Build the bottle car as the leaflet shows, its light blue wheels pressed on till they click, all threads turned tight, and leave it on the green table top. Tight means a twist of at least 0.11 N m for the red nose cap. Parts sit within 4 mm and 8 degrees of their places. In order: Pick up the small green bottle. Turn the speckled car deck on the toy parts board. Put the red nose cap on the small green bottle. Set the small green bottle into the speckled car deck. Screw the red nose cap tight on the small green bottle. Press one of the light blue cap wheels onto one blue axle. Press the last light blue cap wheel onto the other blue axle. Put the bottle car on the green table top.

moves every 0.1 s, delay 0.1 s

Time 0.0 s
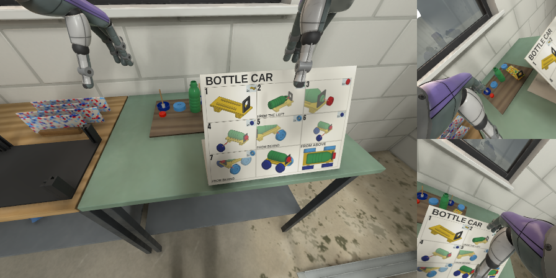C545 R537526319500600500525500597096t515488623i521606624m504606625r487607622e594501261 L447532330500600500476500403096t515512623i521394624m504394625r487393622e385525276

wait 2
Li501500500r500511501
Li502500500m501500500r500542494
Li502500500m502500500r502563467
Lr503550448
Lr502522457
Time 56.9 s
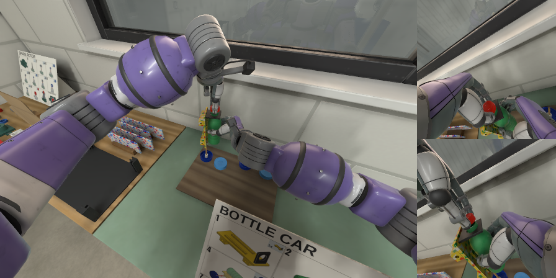C545 R504590352429551548556500583041t515519624i521574625m505575625r488572622e587570267 L503569353500600501493501400022t516473624i523436625m506437625r490457555e433550311

L500503499
L501503500
L500504500t502473490
L500505500
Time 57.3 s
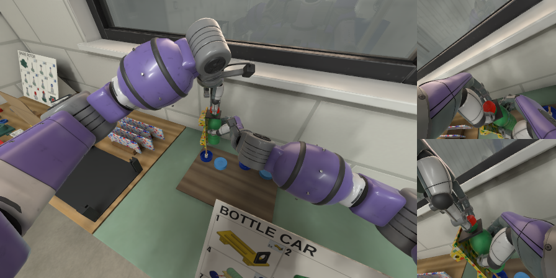C545 R504590352429551548556500583041t515519624i521574625m505575625r488572622e587570267 L503570353499600501493501400022t515473624i523436625m506436625r490457555e434550311

L500504500
L500503500t502474491
hold
R500499500500500501500
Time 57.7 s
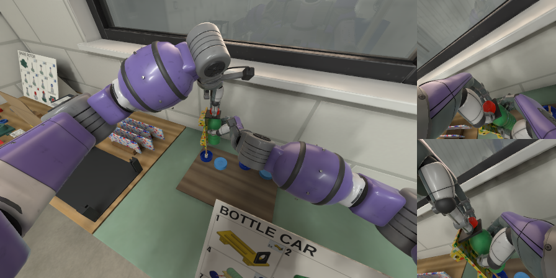C545 R504590352429551548556501583041t515519624i521574625m505575625r488572622e587570267 L503572353499600501493501400022t515473624i523436625m506437625r490457555e433551311

hold
Rt503538487m500487496
L500500500500501500500
R501499500500498500500e503495501 L500500500500506500500
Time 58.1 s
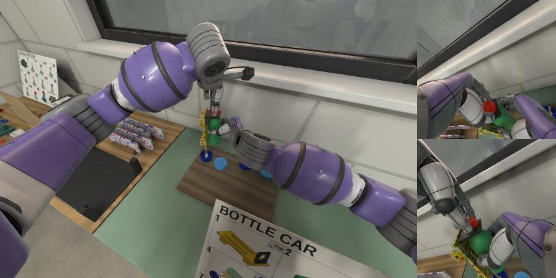C545 R504590352428550548556501583041t515519624i521574625m504575625r488572622e587570267 L503571353499600501493501400022t515473624i523436625m506437625r490457555e433551311

R501499500500496500500e505493501 L500500499500512500500
R501500501500494500500e506492500 L499501499501518499500
R500500501500493500500 L499501500501522499500
R500500501500493500500 L499500500500524500500
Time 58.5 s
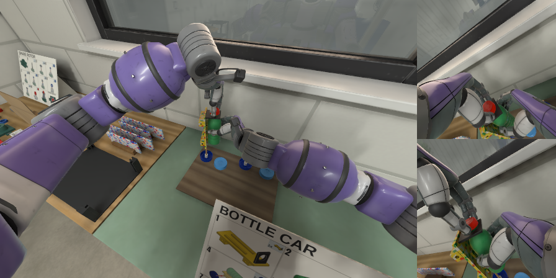C545 R504590352425550542549501587041t515519624i521574625m504575625r488572622e589567267 L503572353500600502469502405022t515473624i523436625m506437625r490457555e428552309

R501500501500493500500 L500500500500524500500
R502499501499493500500 L500500500501524499500
R501499501499493500500 L499500500501525499500t501475491i498514495m500511495e487498496
R500500501500493500500 L499500500500524500500
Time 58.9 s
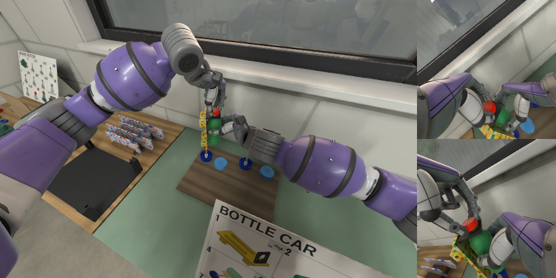C545 R504590352421551534540501591041t515519624i521574625m504575625r488572622e591564267 L503572353501600503437503422022t515473624i523436625m506436625r490457555e422551307

R501500501500493501500 L500500500500524500500
R502500501500493501500 L500500500501524499500t502474491i498515495m500512495
R501500501499493500500 L499500500501524499500
R500500500499493500500 L499501500500524500500
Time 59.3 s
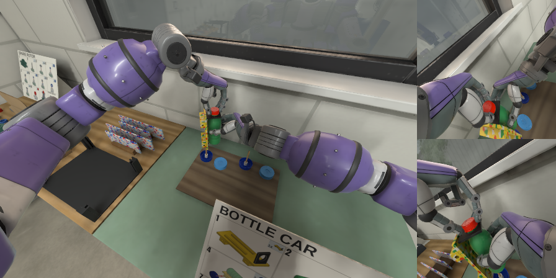C545 R504590352418551526531501595041t515519624i521574625m504575625r488572622e593560268 L503572353502600503414503448022t514473624i524436625m506436625r490457555e420551306

R501499501500493500500 L500500500500524500500
R501500501500492500500 L500500499501524500500
R501500501500492500500 L500500499501525500500
R500500501499493501500 L500500500500524500500
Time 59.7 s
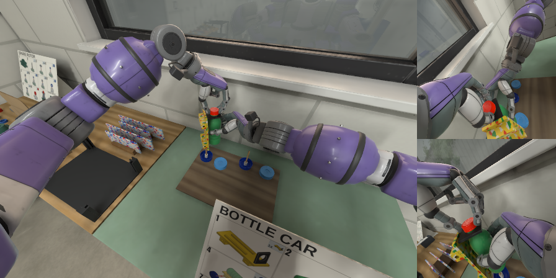C545 R504590352415551517520501598041t515519624i521574625m504575625r488572622e594554270 L503572353503600502402504482022t514473624i524436625m506436625r490457555e423551308

R500500501499493501500 L499500500500524500500
R500500501500493500500 L499500500501524500500
R500500501500493500500 L499500500501524500500
R500500501499493500500 L500500499501525500500
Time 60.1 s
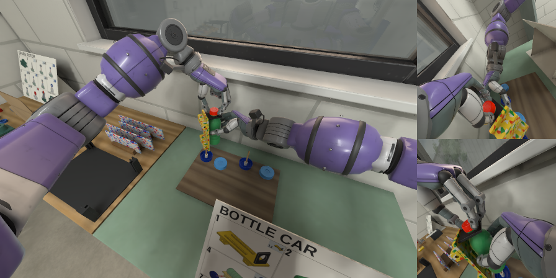C545 R504590352414550509511501599041t515519624i521574625m504575625r488572622e593548272 L503572353504600502401504512022t514473624i524436625m506436625r490457555e428551309

R501500501499493500500 L500500499500524500500
R501500501500493500500 L500500500500524500500
R501500501500493500500 L500500500501524500500
R500500501499493500500t504537487r500494499 L500500500501524500500
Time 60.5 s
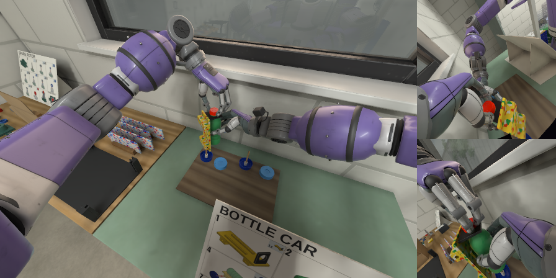C545 R504590353413550499499501600041t515519624i521574625m504575625r488572622e589536277 L503572352505600500414504550022t514473624i524437625m506436625r490457555e439547313

R500500501499493500500 L500500500501524500500
R501499501499494500500 L500499502501520500500t504475491i497514495
R501499501499495500500 L501500502500516500500
L501500501500509501500
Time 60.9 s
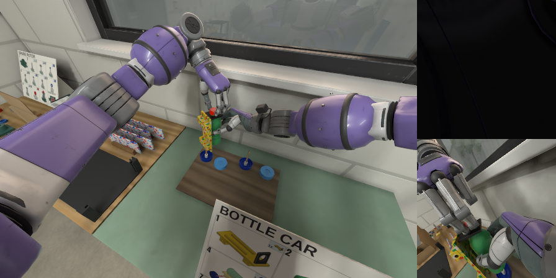C545 R504590353414550491490502600041t516519624i521574625m504575625r488571622e584529281 L503572353506600499432505574022t514473624i523437625m506436625r490457555e450542315

L500500501t504473491
R500500499500500500500
hold
R500500500
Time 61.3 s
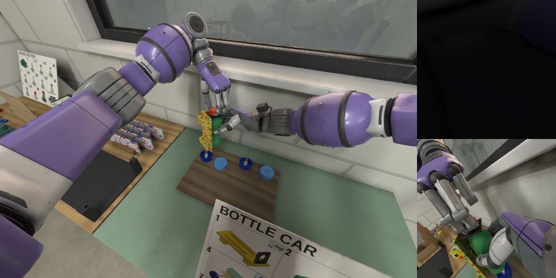C545 R504590353414550490490502599041t517519624i521574625m504575625r488571622e584529281 L503572353505600499434504575022t515474624i523436625m506436625r490457555e451541315

Rt501538487i499480495
hold
hold
L500501501501500500500
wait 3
L500499500500500500500t501486497i499508498m500506498
L500497500t499500500i500501500m500501500
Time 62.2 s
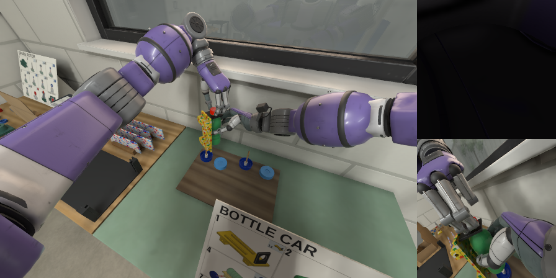C545 R504590353414550490490502599041t516519624i520574625m504575625r488571622e584529281 L503572353505600499434504575022t515474624i523436625m506436625r490457555e451541315

L500497500500501500500t500501500i500499500m500499500
L500498500500499500500t500501500i500498500m500498500
R500501499500503500500 L500496501498489502500t500501500i500498500m500498500e492498500
R500500499500507500500 L499494502495477503500t500502500i500498500m500498500e482502499
